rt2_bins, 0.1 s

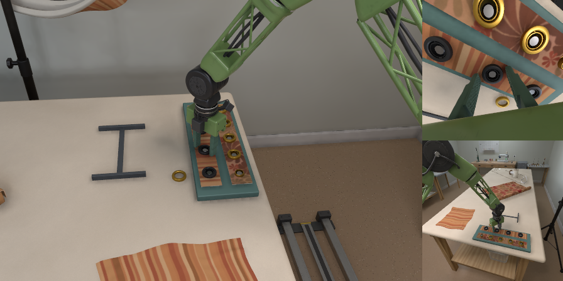R 831 -59 32, 0 0 -100, -98 20 0, 52. Base. Camera 419 741 784, 34 -70 -62, -88 -47 4

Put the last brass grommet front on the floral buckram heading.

0 128 131 135 128 128 128 128 128 128 128
